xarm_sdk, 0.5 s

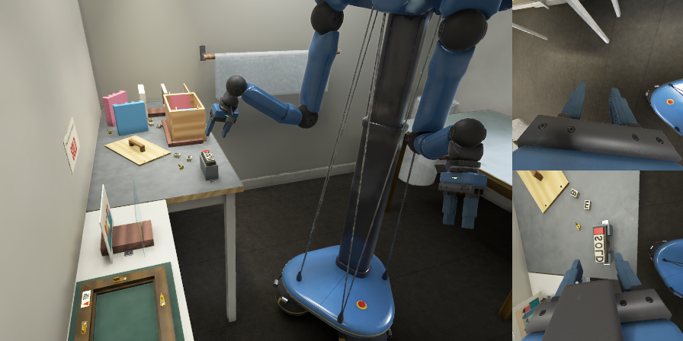R 382 -484 195, 10 -42 -90, -89 37 -27, 60. L 381 392 210, 43 25 -87, -46 -77 -45, 44. Base. Camera 1226 433 717, -67 -56 -49, -65 76 2
right.set_servo_cartesian([381.8, -483.9, 195.0, -163.6, -19.6, -118.3])
right.set_gripper_position(541)
left.set_servo_cartesian([381.3, 391.8, 209.9, -152.5, -12.4, -37.2])
left.set_gripper_position(397)
base.move(0.0, 0.0, 0.0)

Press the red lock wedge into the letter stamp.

finish()
